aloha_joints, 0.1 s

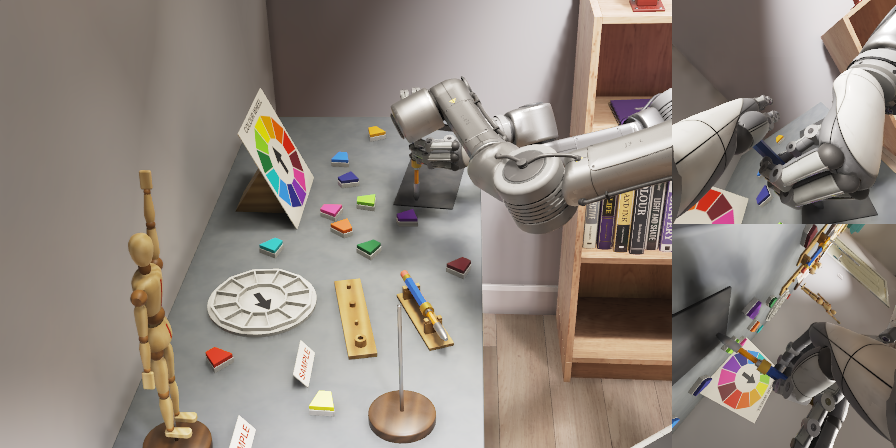R joints 12 31 -35 102 -25 -13 -34, 687 -174 121, 99 -15 -4, 15 99 -6, 8, tips 16 35 134, 25 60 135, 7 60 135, -11 58 131. L joints 64 16 -60 75 86 -35 -27, 683 -199 125, 9 -40 -91, -15 90 -41, 40, tips 30 -104 101, 29 -155 104, 4 -166 110, -19 -156 105. Torso joints 763. Base. Camera 400 1544 1025, 22 -82 -52, -97 -23 -5
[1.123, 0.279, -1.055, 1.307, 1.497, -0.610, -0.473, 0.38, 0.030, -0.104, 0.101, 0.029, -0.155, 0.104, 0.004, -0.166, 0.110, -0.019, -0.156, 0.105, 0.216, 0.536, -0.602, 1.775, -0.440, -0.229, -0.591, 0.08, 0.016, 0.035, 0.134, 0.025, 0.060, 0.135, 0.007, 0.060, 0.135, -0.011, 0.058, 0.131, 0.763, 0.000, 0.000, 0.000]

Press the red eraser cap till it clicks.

[1.109, 0.264, -1.051, 1.272, 1.523, -0.611, -0.517, 0.39, 0.030, -0.105, 0.101, 0.029, -0.155, 0.104, 0.004, -0.166, 0.110, -0.019, -0.157, 0.105, 0.220, 0.538, -0.604, 1.773, -0.437, -0.230, -0.590, 0.00, 0.015, 0.057, 0.126, 0.023, 0.046, 0.130, 0.007, 0.054, 0.133, -0.011, 0.054, 0.129, 0.762, 0.000, 0.000, 0.000]
